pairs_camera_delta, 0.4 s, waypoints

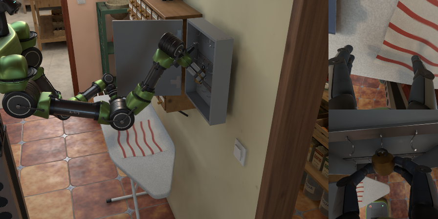R 145 -145 1488, 63 56 53, 30 46 -84, 45, tips 0 -32 146, 12 30 146, -12 30 146. L -273 40 2205, 18 84 52, 48 39 -79, 126, tips 0 75 145, 12 -74 147, -12 -74 147. Camera 2075, 0 -87 -50

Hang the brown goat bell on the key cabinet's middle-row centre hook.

R: position x=+12 y=+5 z=+8 rotation rx=+2.3 ry=+3.5 rz=-6.1 grip=-15 thumb thumb_x=+0 thumb_y=+10 thumb_z=-2 index index_x=+0 index_y=-8 index_z=-2 middle middle_x=+0 middle_y=-8 middle_z=-2 | L: position x=+0 y=+0 z=+0
